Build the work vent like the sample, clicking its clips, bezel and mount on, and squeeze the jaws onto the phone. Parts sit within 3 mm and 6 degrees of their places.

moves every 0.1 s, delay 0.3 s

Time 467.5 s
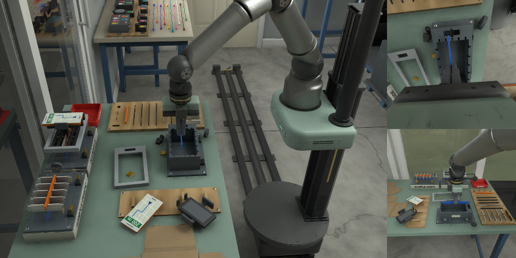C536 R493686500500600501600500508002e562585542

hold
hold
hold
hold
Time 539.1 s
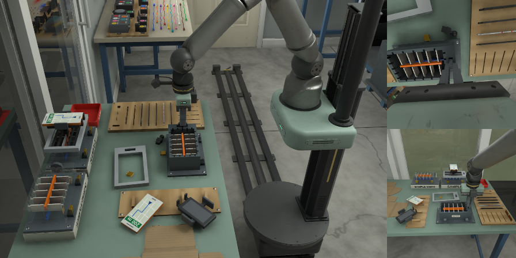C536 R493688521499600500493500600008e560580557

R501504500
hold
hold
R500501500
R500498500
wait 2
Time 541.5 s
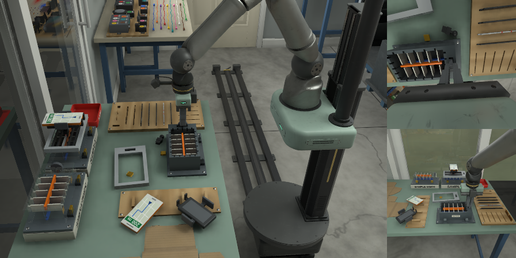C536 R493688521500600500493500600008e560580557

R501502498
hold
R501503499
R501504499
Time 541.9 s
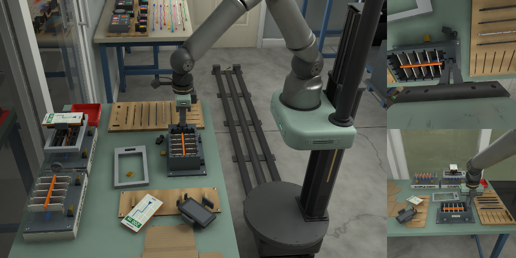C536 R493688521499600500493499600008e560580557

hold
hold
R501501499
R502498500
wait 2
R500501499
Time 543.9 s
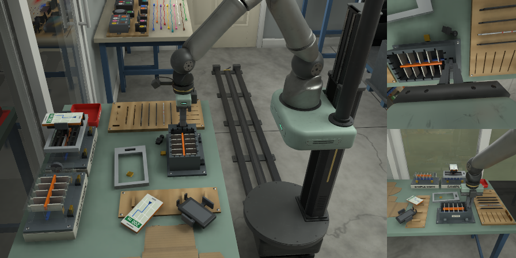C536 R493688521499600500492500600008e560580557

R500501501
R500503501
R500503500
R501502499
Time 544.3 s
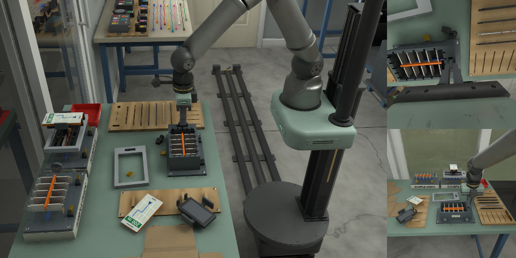C536 R493688521499600500492500600008e560580558

R501502499
R501503500
hold
R501504500
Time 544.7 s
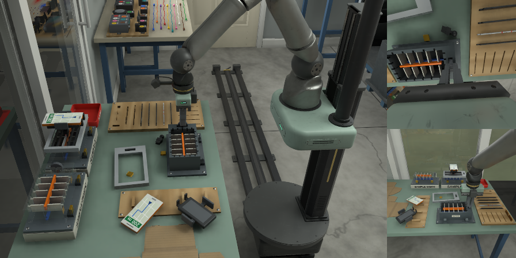C536 R493688521499600500493500600008e560580557

hold
hold
R501501499
R501498498
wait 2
R500501499
R500502498
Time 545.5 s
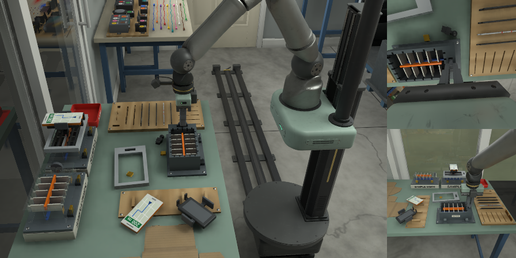C536 R493688521500600500492500600008e560580557

R500503499
R501502501
R501502500
hold
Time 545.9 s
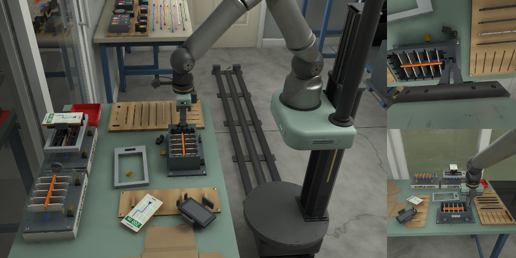C536 R493688521500600500493500600008e560580557

R501503499
R501504499
hold
hold
R501501500
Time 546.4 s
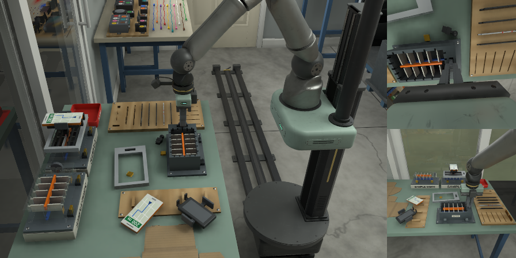C536 R493688521499600500493500600008e560580557

R501498500
R502497501
R502499501
R501502501
R500503501
R501503500
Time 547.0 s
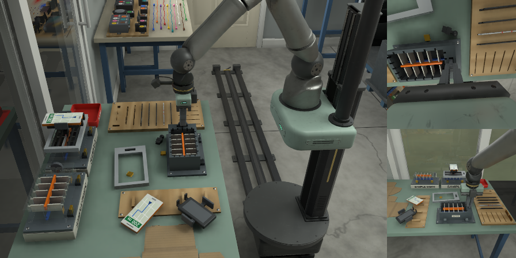C536 R493687521499600500492500600008e560580557

R502503498
R502502499
R502503500
hold
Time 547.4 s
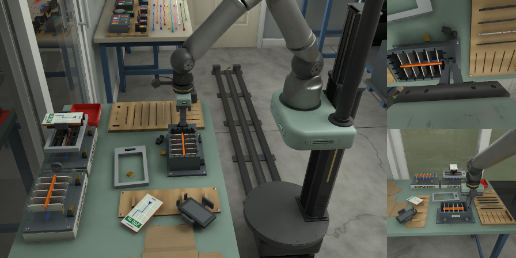C536 R493688521499600500493500600008e560580557

R502504500
hold
hold
R501501501
R501498501
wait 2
R500501499
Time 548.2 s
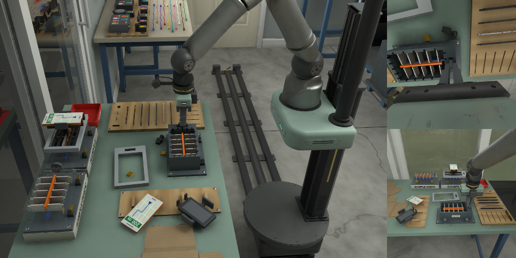C536 R493688521499600500492500600008e560580557

R500502499
R501503501
R501502502
R501502502
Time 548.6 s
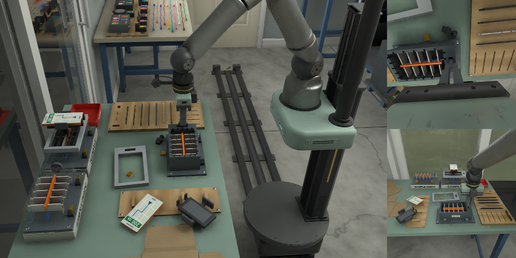C536 R493688521500600500492500600008e560580557

R501503501
hold
R501504501
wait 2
R501501501
R501499501
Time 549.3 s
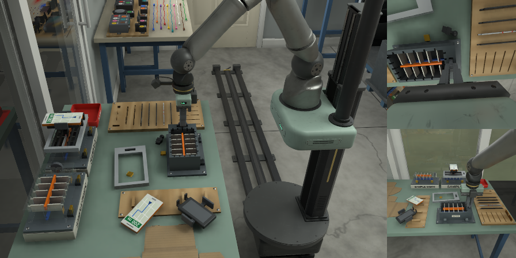C536 R493688521499600500492500600008e560580557

R500498500
R498498500
hold
hold
hold
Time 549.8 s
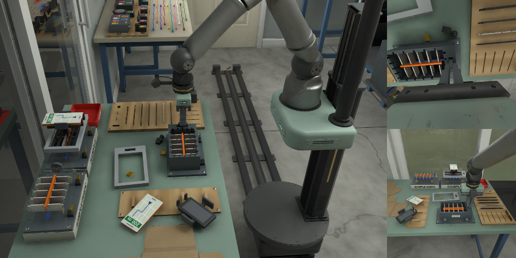C536 R493688521500600500492500600008e560580557

R499500499
R499501499
R500502499
hold
R500501500
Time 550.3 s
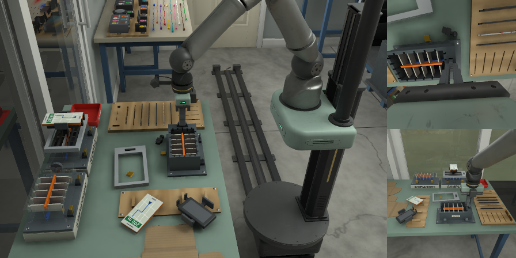C536 R492688521500600500492500600008e559580557

R500501500
R500502500
R500503500
hold
R500504500
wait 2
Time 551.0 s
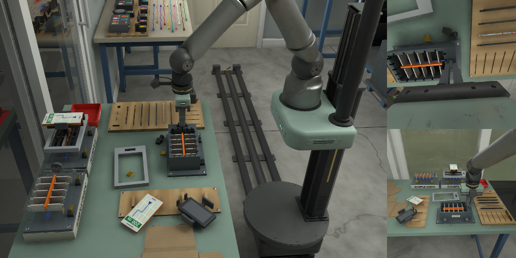C536 R492688521500600500492500600008e559580557

R500501499
R500498499
hold
R500499499500500500500
R500501499
R500502500
R500502499
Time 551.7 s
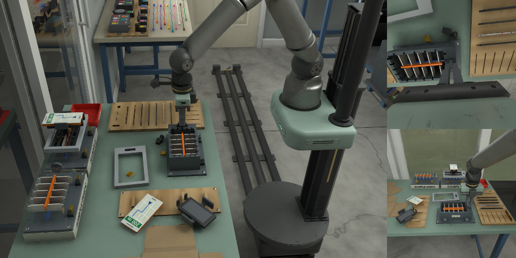C536 R492688521500600500493500600008e559580557

R501502499
hold
R500503499
hold
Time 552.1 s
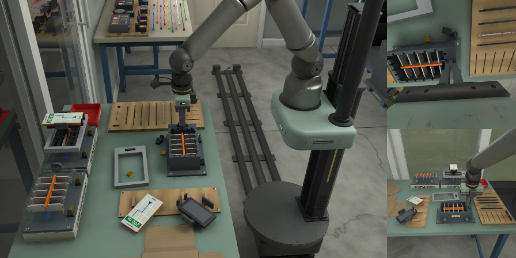C536 R492688521500600500493500600008e559581557

R500504499
hold
hold
R500501500
R500498501
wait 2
R500501500
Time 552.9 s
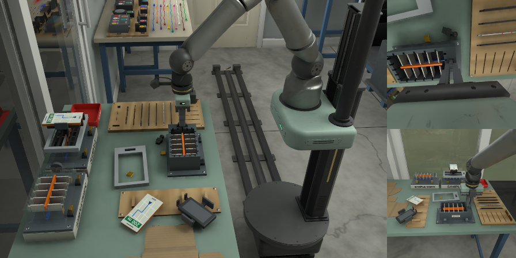C536 R492688521500600500493500600008e559580557

R500502500
R500502500
R500502501
hold
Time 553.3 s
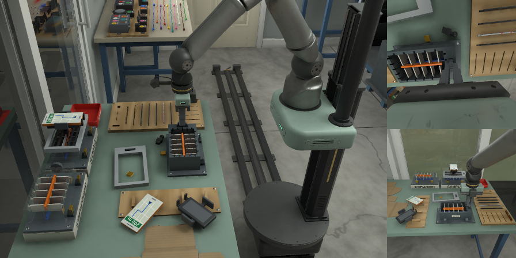C536 R492688521500600500493500600008e559580557

R500501500
R500502499
hold
R500501500
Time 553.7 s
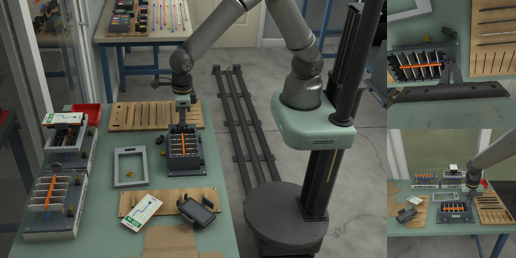C536 R492689521500600500493500600008e559581557

hold
hold
R500502500
R500503500500500500510
R500503500500500500508
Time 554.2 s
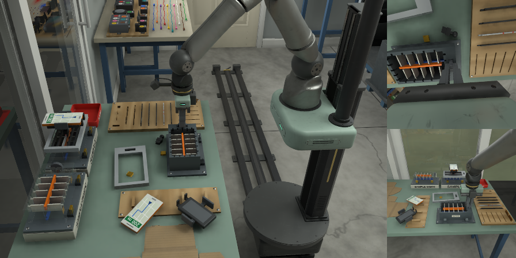C536 R492689521500600500493500600008e559581557

R500501500
hold
hold
hold
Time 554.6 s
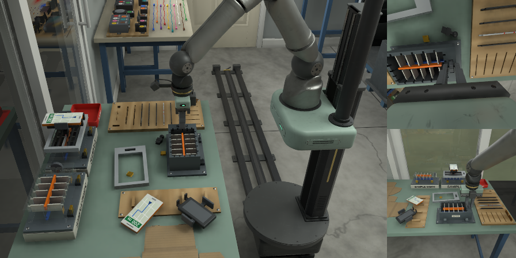C536 R492690521500600500493500600016e559581557

hold
hold
R500496500
R500490500
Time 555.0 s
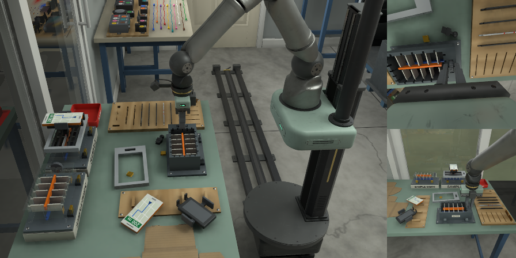C536 R492690521500600500493500600016e558581557

R500483502500501500500
R498479505500505500500
R495488515500517500500
R493501524500529500500
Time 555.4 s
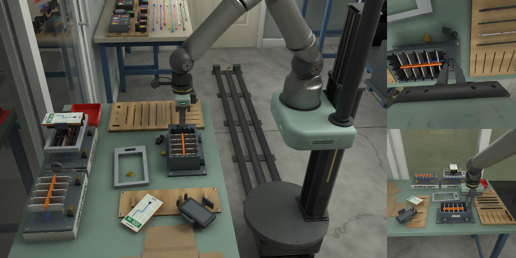C536 R492686521500600500493500600016e560580557

R491507529500534500500
R491507529500535500500
R491507530500535500500
R491507530500535500500
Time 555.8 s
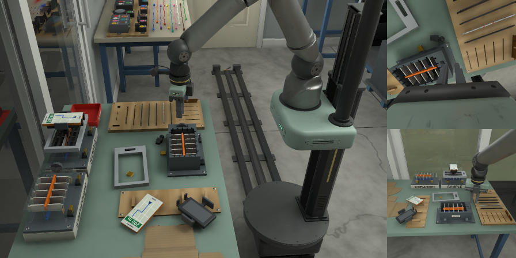C536 R489684530500600500530500595016e561579559

R491508530500534500500
R491508530500534500500
R491507530500535500500
R491507529500534500500
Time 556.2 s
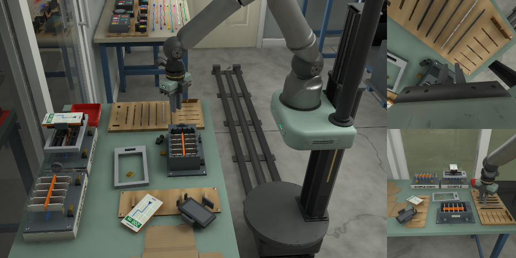C536 R485687543500600500575500566016e559579560

R492509526500531500500
R494510522500526500500
R496511513500515500500
R498511505
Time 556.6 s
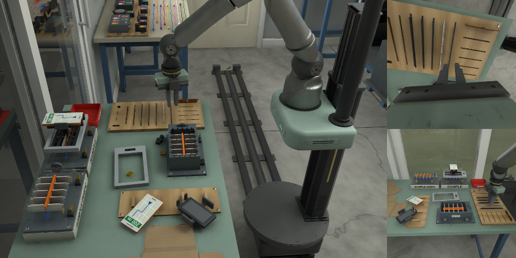C536 R481691556500600500598500521016e556581561

R500507501
hold
hold
hold
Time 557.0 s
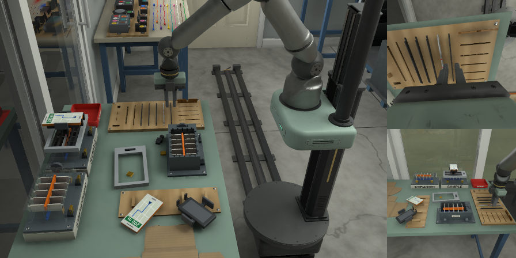C536 R480695560500600500600500508016e554583560

hold
hold
hold
hold
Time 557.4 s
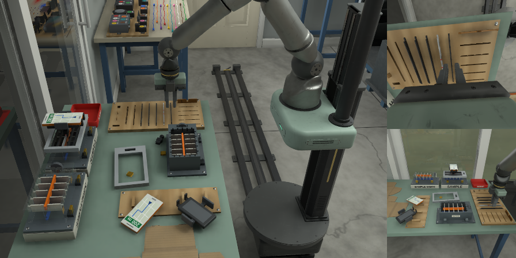C536 R481695560500600500600500508016e554583560

R500506499501501500500
R500511499
R500514499
R500514500
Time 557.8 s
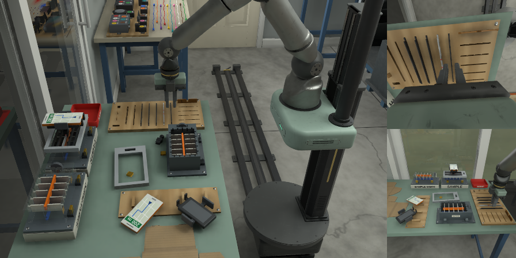C536 R481696559500600500600500507016e553584560

R500511500
R500507500
hold
R500501500
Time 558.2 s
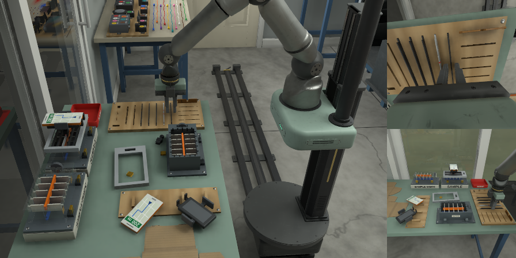C536 R481702559500600501600500507016e551586559

R500500500500500500484
hold
hold
hold
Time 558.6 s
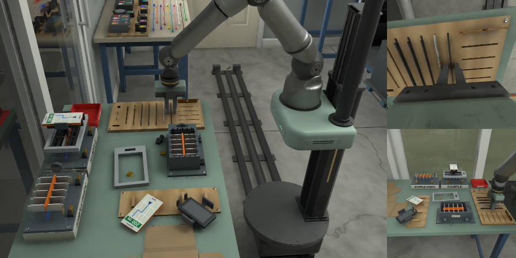C536 R481702559500600501600500507002e550586559

hold
hold
hold
R500494500
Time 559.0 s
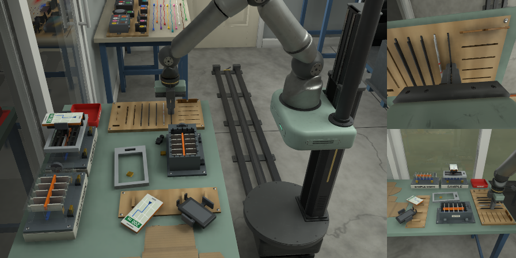C536 R481702559500600501600500507002e550586559

R501487498
R504476489
R508469478
R512466468
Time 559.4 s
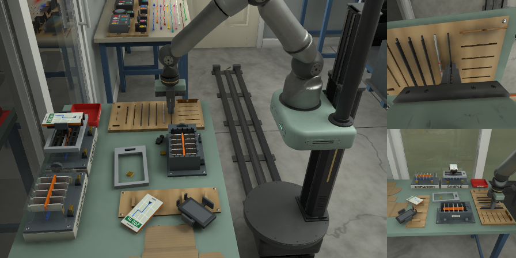C536 R481700559500600500600500507002e552585559

R513467462
R514470459
R514473459
R515480458
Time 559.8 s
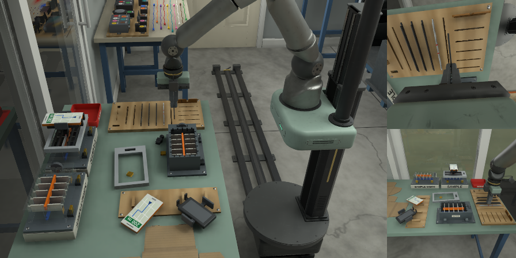C536 R485686546500600501600500507002e562579556

R515488457
R515496455
R516504455
R517511454
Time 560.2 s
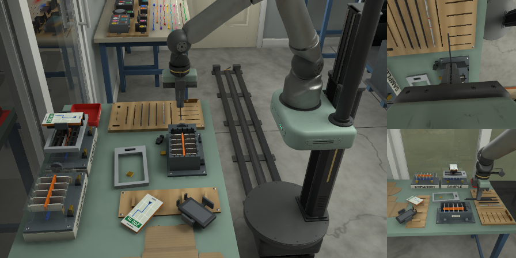C536 R492676527500600501600500507002e569577552

R516516454
R513518461
R510517472
R506514485
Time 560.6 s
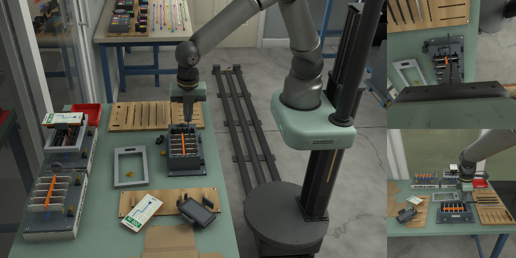C536 R499680507500600501600500507002e570579544

R502510495
R500505499
hold
hold
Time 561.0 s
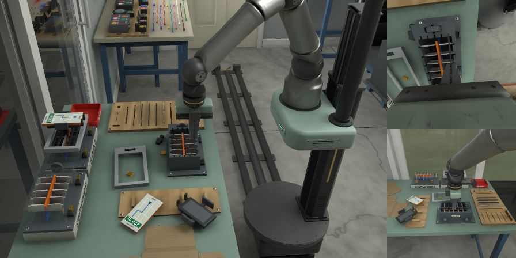C536 R502687499500600501600500507002e569582539

hold
hold
hold
hold
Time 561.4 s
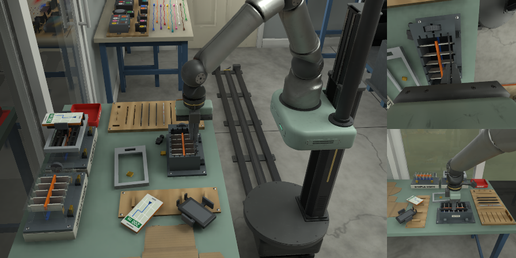C536 R502687499500600501600500507002e569582539

R499500500498499500500
R499501500497499500500
R499501500497499500500
R499502500
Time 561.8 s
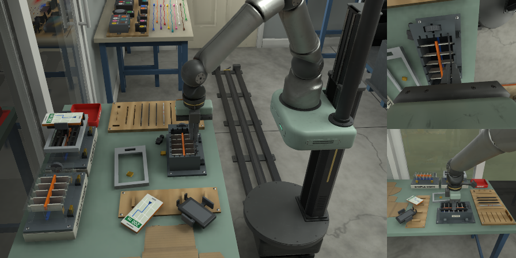C536 R502687499500600499600500508002e569582539

R500502500
R502502500
R501502501
R500502502
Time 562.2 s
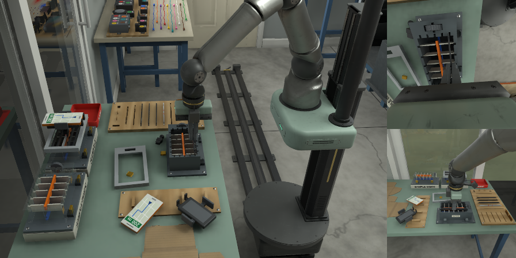C536 R502688499500600497600500509002e568582540

R499502502501501500500
R499502501502500500500
hold
R500502501501500500500
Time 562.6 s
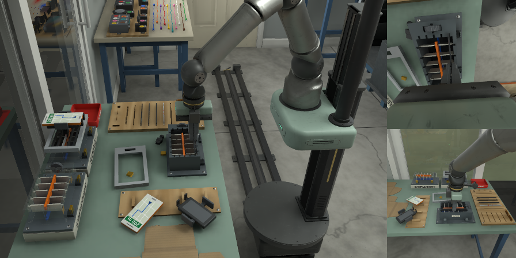C536 R502688500500600497600500508002e568582540

R500503500
R500504500501500500500
R499502500501500500500
hold
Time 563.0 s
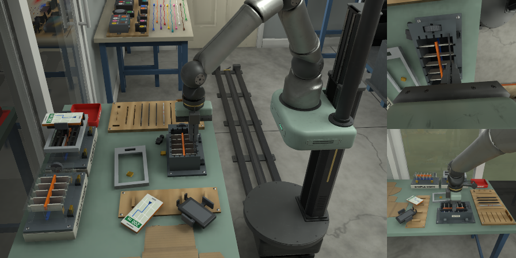C536 R502689500500600500600500508002e568583539

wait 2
R500501500
R500502500500500500510
R500502500500500500508
hold
